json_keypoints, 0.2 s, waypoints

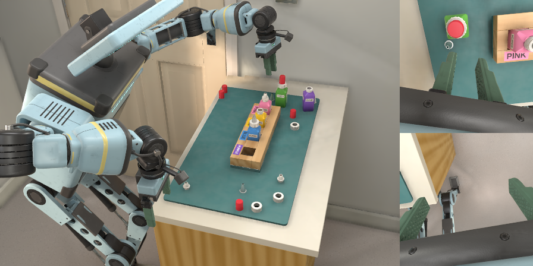R 385 -314 181, 0 0 -100, 0 -100 0, 110. L 564 467 167, 15 -7 -99, -37 -93 1, 27. Base. Camera 775 -1111 1074, -25 76 -60, 96 27 -6
{"right": {"points": [384.2, -313.9, 301.3, 384.8, -248.9, 181.4, 384.7, -378.9, 181.3]}, "left": {"points": [545.2, 475.2, 285.3, 554.9, 445.1, 167.1, 572.6, 489.2, 166.9]}, "base": [0.0, 0.0, 0.000]}

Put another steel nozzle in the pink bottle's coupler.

{"right": {"points": [384.7, -313.5, 300.6, 384.9, -248.5, 180.6, 384.8, -378.5, 180.6]}, "left": {"points": [538.7, 509.0, 246.9, 555.4, 475.9, 130.1, 573.8, 521.6, 130.2]}, "base": [0.0, -0.2, 0.000]}
